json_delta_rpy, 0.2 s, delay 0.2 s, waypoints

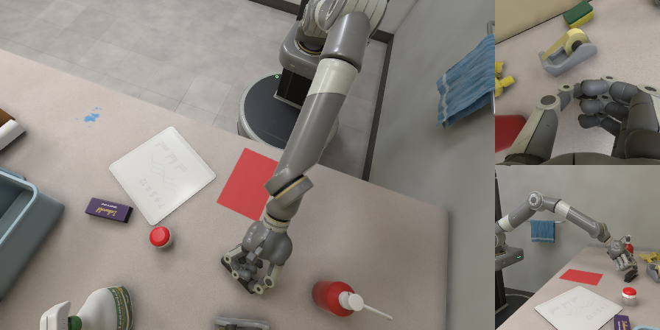R 924 167 58, 72 13 -68, -12 -95 -30, 0, tips 0 0 176, 30 14 132, 0 14 132, -30 14 132. Camera 928 98 739, -38 -12 -92, -45 89 7

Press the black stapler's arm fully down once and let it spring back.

{"arm": {"position": {"x": -0.8, "y": -3.8, "z": 22.6}, "rotation": {"roll": 0.0, "pitch": 0.8, "yaw": 0.5}, "thumb": {"thumb_x": 0.0, "thumb_y": -1.8, "thumb_z": 1.7}, "index": {"index_x": 0.0, "index_y": 0.3, "index_z": 0.1}, "middle": {"middle_x": 0.0, "middle_y": 0.5, "middle_z": -0.3}, "ring": {"ring_x": 0.0, "ring_y": 0.3, "ring_z": 0.1}}}
